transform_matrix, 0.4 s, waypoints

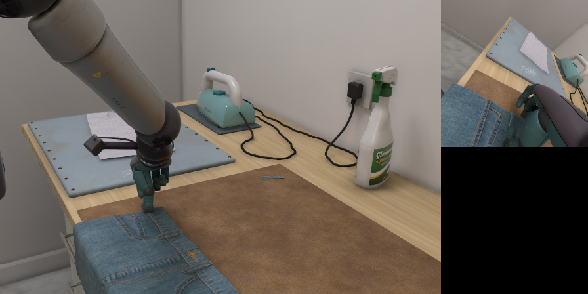R 386 -100 25, 1 -1 -100, 43 90 -1, 24, tips 17 20 107, 16 74 108, 6 44 74, -10 40 66, -21 39 59. Camera -77 -815 487, 63 68 -37, 74 -68 1
matrix: -0.902 0.432 0.005 0.386 0.432 0.902 -0.008 -0.100 -0.008 -0.005 -1.000 0.025; gripper: 0.024; thumb: 0.017 0.020 0.107; index: 0.016 0.074 0.108; middle: 0.006 0.044 0.074; ring: -0.010 0.040 0.066; little: -0.021 0.039 0.059

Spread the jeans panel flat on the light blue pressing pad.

matrix: -0.919 0.395 -0.005 0.400 0.395 0.919 0.001 -0.094 0.005 -0.001 -1.000 -0.005; thumb: 0.017 0.019 0.106; ring: -0.010 0.041 0.065
